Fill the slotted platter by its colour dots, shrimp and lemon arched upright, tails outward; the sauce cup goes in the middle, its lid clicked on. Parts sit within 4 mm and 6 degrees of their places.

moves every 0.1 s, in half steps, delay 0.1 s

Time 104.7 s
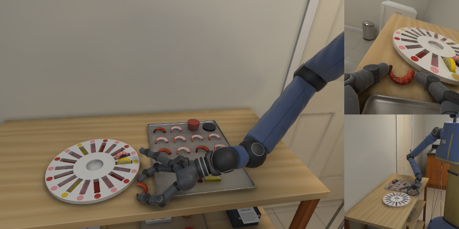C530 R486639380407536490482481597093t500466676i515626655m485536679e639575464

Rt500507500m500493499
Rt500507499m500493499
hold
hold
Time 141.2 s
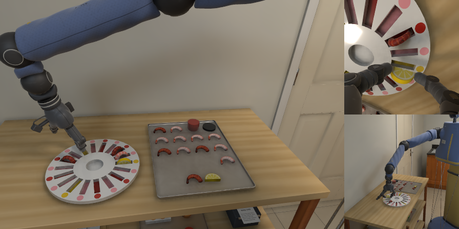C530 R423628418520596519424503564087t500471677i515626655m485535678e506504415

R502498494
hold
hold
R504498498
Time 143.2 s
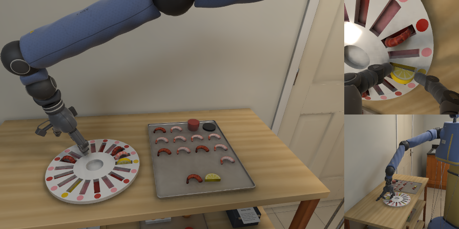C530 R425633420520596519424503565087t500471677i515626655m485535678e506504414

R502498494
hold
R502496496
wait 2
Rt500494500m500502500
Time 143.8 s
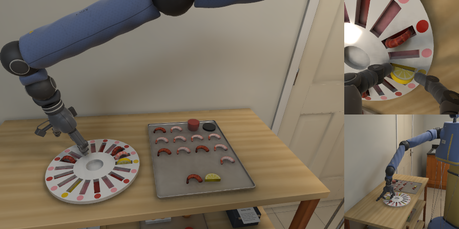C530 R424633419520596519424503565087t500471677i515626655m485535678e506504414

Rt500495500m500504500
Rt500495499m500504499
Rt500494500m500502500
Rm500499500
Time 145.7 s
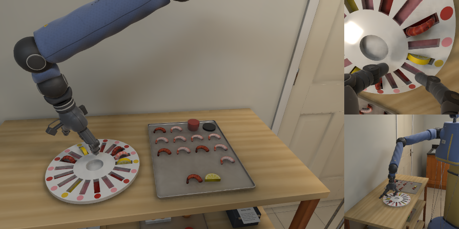C530 R434631417519596519424503565094t500465675i515626655m485537678e510497426

R500514494
R498504494
R496500492
R494498490
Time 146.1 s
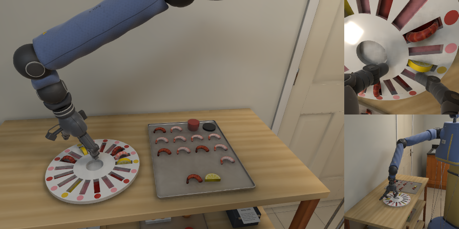C530 R433634416520596519424503565094t500465675i515626655m485537678e509500424

R494498490
R496494494
R502492498
R504480500
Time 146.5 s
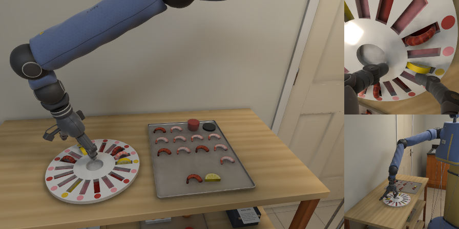C530 R432634415520596519424503565094t500465675i515626655m485537678e509500423

R504466500
R504464498
R502472498
R502484498
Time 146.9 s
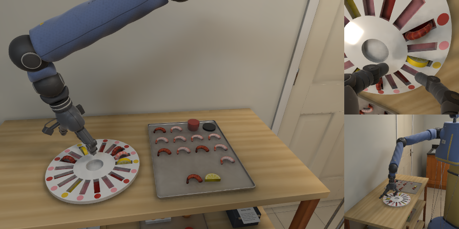C530 R433628416519596519424503565094t500465675i515626655m485537678e510497425

hold
hold
R506486498498498502500e498490504
R516474498498496504500e506470522
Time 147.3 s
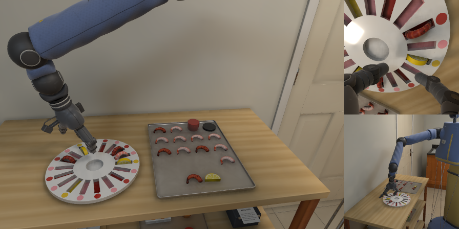C530 R433627416519596518424503565094t500465675i515626655m485537678e510494426

R536466500494492508500e533462564
R558468499488488512500e557464599
R572474503484484516500
R578484503480482516500
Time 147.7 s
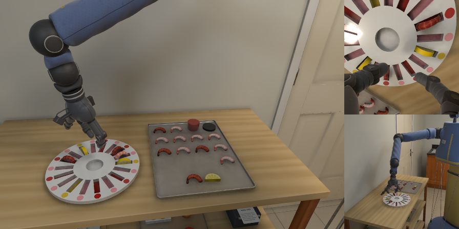C530 R443621416509599513418500557094t500465675i515626655m485537678e522485446

R582492503478480516500
R584496501478480516500e609498609
R590498501476478516500e613506603
R592498503474478516500e627514602
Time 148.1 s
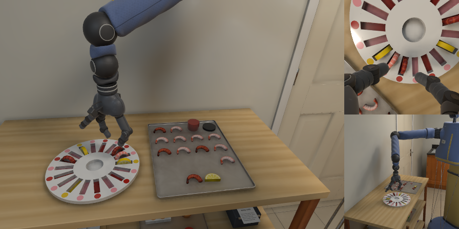C530 R459620416498600500411498546094t500465675i515626655m485537678e539484465

R598500503472478516500e637522596
R598502503472476516500e637522584
R602504505470474516500e643522576
R610508505466474516500e655530570
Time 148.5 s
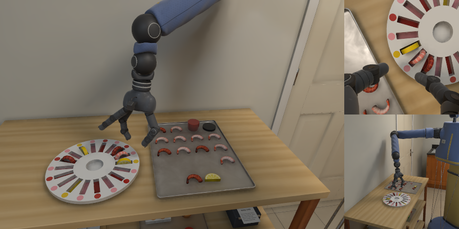C530 R479621417488597480405494530094t500465675i515626655m485537678e566486484

R614504507464472514500e653528558
R616506507462470512500e641526544
R616508505462470510500e626526532
R614508505462472508500e606524521
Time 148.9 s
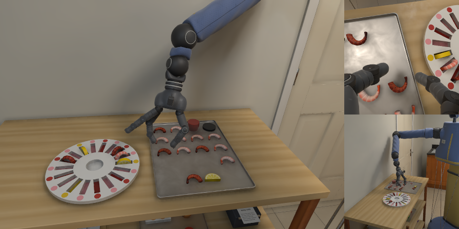C530 R504622417486587454401490512094t500465675i515626655m485537678e598490497

R614508505460472505500e590518515
R614510507460470503500e568518509
R616512507460470501500e546518505
R614514505462470500500e522516500
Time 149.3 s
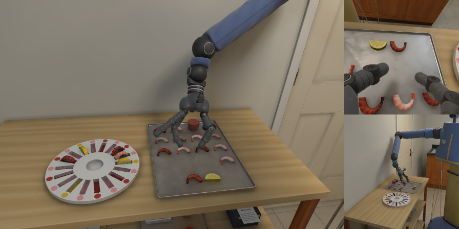C530 R528623418495570429401486494094t500465675i515626655m485537678e618494500

R610520505462470496500e496522496
R606522503464472494500
R588526503470476494500
R564530501478482496500e466538490
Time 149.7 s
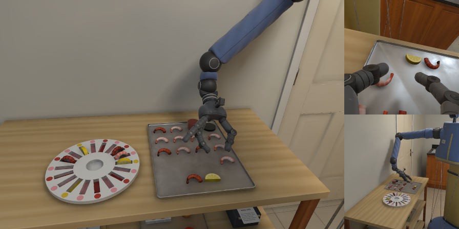C530 R553628419513548413404484477094t500465675i515626655m485537678e619499500

R538528498488490496500e472540492
R516522496494494498500e480534492
R504512498
R502504498
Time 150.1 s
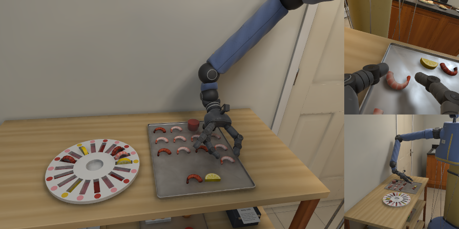C530 R559633419518541411405484473094t500465675i515626655m485537678e616505498

R500498498502500500500
hold
hold
R502500496500504500500
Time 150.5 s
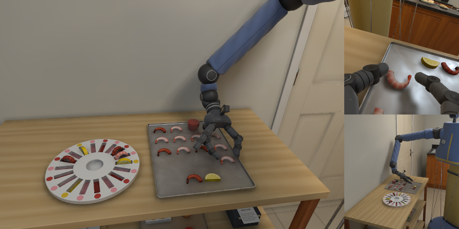C530 R558633419519542411405484473094t500465675i515626655m485537678e616505498

R504502494502510500500
R506504496502508500500
R504506496
R500508496
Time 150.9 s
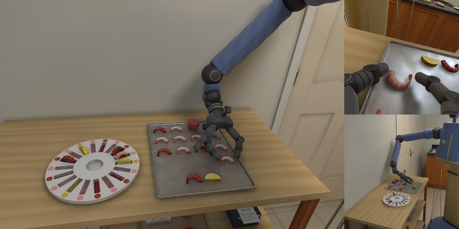C530 R559635418515543411404484477094t500465675i515626655m485537678e620507498

R498510496
R496508498
R496506496
R496504494
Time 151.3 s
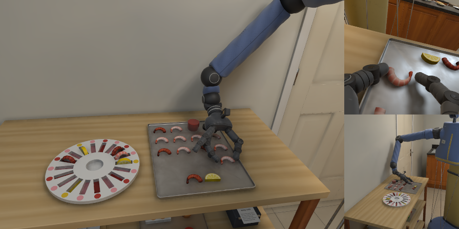C530 R558637418515543411404484477094t500465675i515626655m485537678e619508498

R496504494
R496502496
hold
hold
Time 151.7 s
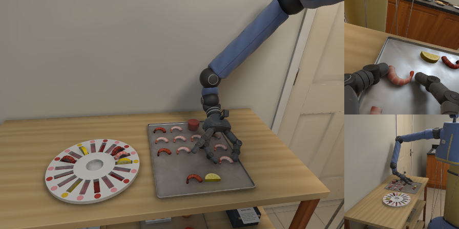C530 R557638418515543411404484477094t500465675i515626655m485537678e618509498

Rt500502500m500502500
Rt500505501m500495500
Rm500496500
Rt500505500m500495500
R502498498t500507500m500495500
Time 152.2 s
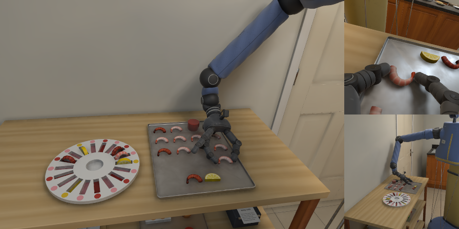C530 R557638418514543411404484477090t500469676i515626655m485536678e618509498

Rt500507499
Rm500494499
Rm500493499
hold
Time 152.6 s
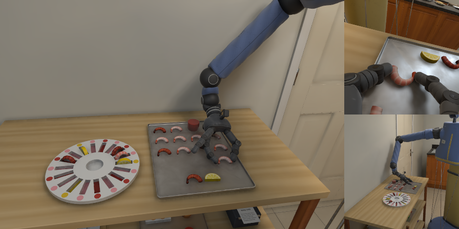C530 R557638418514543411404484477087t500472676i515626655m485536679e618509498

hold
R500494496
R500488496
R490472498504490502500m500493499
R478458498508478504500
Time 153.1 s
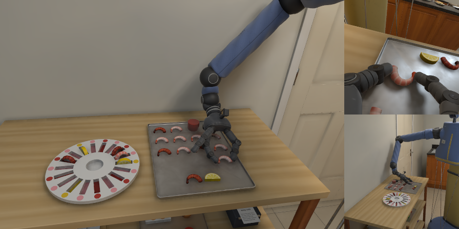C530 R557635418516544411405484474087t500472676i515626655m485535679e617507498

R454454497514458506500e382472485
R440460497518442508500e340482468
R432464495518434510500e325480452
R436470495518434512500
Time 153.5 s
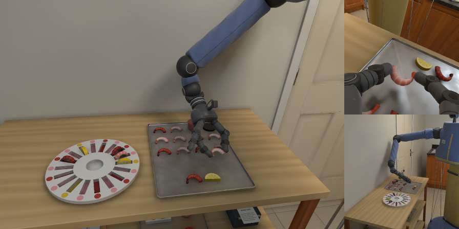C530 R546627419543555428422483440087t500472676i515626655m485535679e590502493

R442476495516436512500e343470436
R442478495516436514500e367490434
R436482495514428520500e367492426
R428484493512420524500e359460414
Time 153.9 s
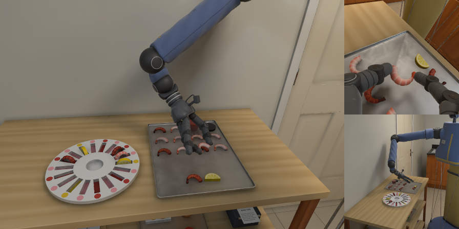C530 R534624420562567460461483410087t500472676i515626655m485535679e561497480

R418486493512412528500
R414488495508404532500
R412490495500398534500
R412492499494398536500
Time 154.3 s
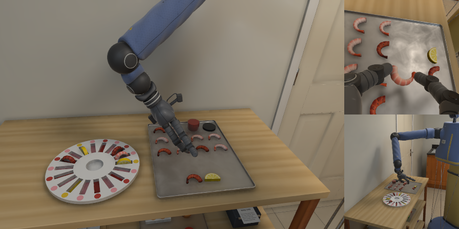C530 R515622420556582506531486406087t500472676i515626655m485535679e537484463

R412492501488398534500e464438468
R414492505482396532500e486436484
R414492503476400526500
R422492503474410520500
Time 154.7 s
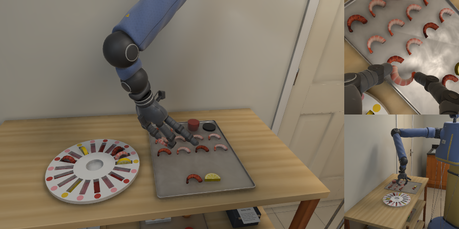C530 R498622422528593525584489447087t500472676i515626655m485535679e533474459

R426492505474416516500
R426492507472418512500e534478530
R428494505472420508500e528480524
R426494505472420504500e518486514
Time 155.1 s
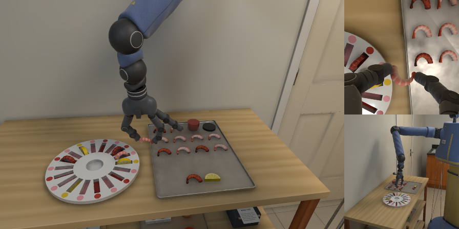C530 R479621424505599513598492516087t500472676i515626655m485535679e539466464

R428498505472422498500e500500500
R428500505474422494500e480502482
R426506505476422490500e455510457
R424512505476420486500e431516429
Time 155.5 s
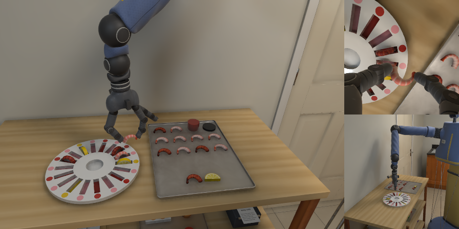C530 R464622425508600497572496569087t500472676i515626655m485535679e534466459

R426516505478424484500e417522409
R434516503484432486500e419544401
R440514501488438486500e425564405
R462514500492454490500e447566427
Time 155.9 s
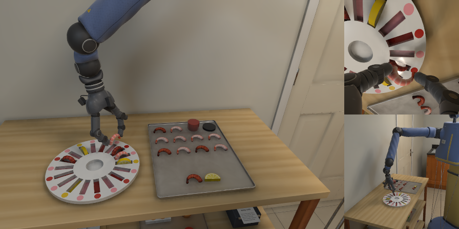C530 R450626427522597491532501595087t500472676i515626655m485535679e521469445

R476508498496472494500e465556450
R492506498
hold
hold
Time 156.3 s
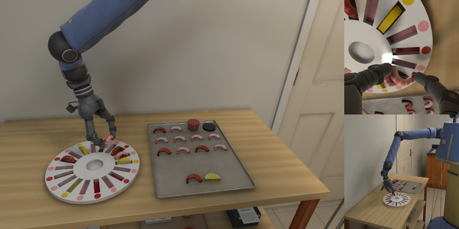C530 R446628427528596492515503599087t500472676i515626655m485535679e514479434

hold
hold
hold
R502498498
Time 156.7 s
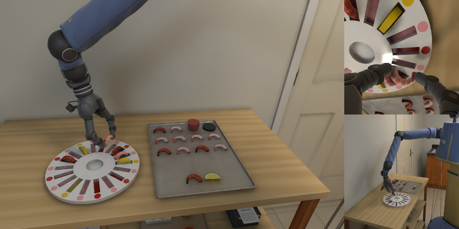C530 R446628426528596493515503599087t500472676i515626655m485535679e514479434

R502498500
hold
hold
hold
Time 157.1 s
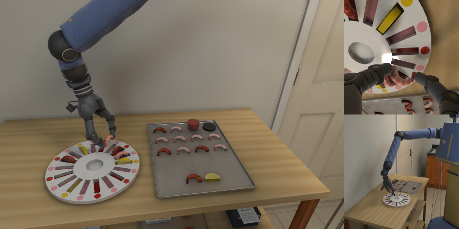C530 R446628427528596493515503599087t500472676i515626655m485535679e514479434

R504506496500498500500
R506514498e498536498
R508520498498498500500e504548504
R508522498e502548502
R506516496e502540498
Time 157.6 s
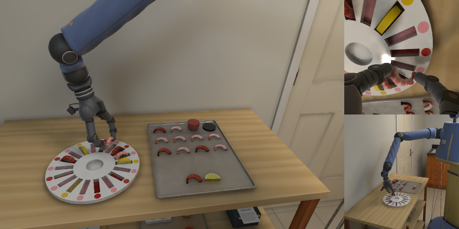C530 R447632427528596492514504599087t500472676i515626655m485535679e515485436

R506508496e502532498
hold
hold
hold
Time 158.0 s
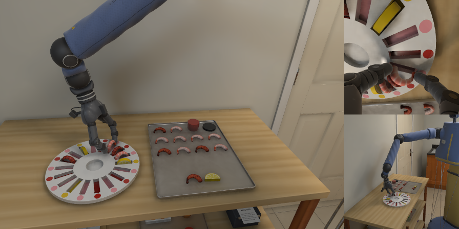C530 R447634427528596492514504599087t500472676i515626655m485535679e516488437

hold
Rt500495500m500503499
hold
Rt500496499
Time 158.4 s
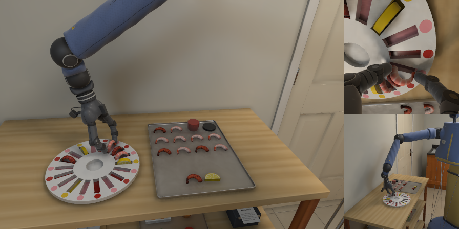C530 R447634427528596492514504599089t500470676i515626655m485536679e516488437

Rt500494500
Rm500499500
Rt500497500
hold
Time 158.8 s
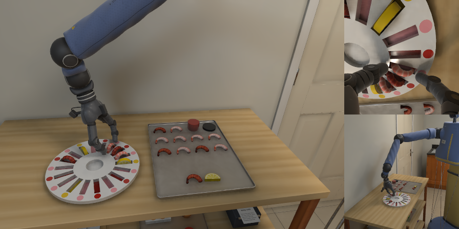C530 R447634427528596492514504599096t500463676i515626655m485537678e516488437

Rt500501499
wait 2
R508488496500510500500t500501500
R516480494500524502500
R530476492502550502500
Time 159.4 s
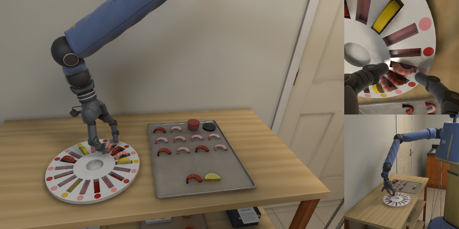C530 R448633426527596491519504598095t500465675i515626655m485537678e516488438

R544476487502572502500
R552480485502584502500
R552484485502588504500
R552486481502588502500
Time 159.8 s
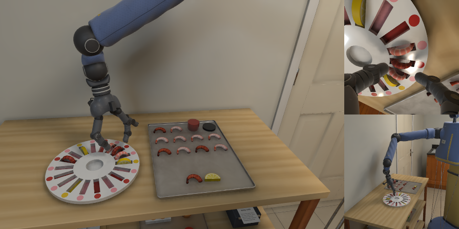C530 R457629424517597481567503575094t500465675i515626655m485537678e532488458

R550486481502588502500
R552490479502588500500
R552492481502588500500e587532557
R552496481504588498500
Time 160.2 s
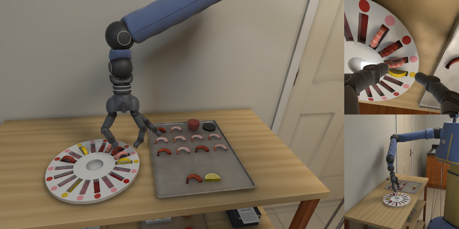C530 R469627420500598478599503510094t500465675i515626655m485537678e559497479

R550498479504588498500
R550498479502584498500
R550498481502584498500
R548498481502582496500e536518514
